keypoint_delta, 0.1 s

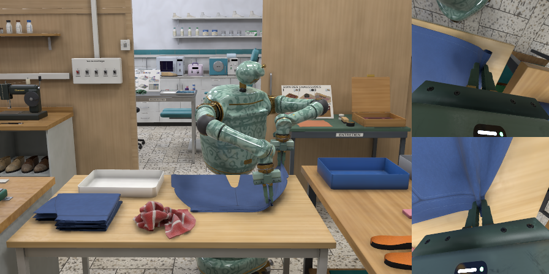R 257 646 1627, 11 98 -15, 99 -11 -1, 8. L 376 612 2034, -2 100 -1, 100 2 -1, 8. Base. Camera 1490, 0 23 97, 100 1 0

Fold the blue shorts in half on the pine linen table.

R481488506526496488516492489 L482470499505498502514500502 B500500500
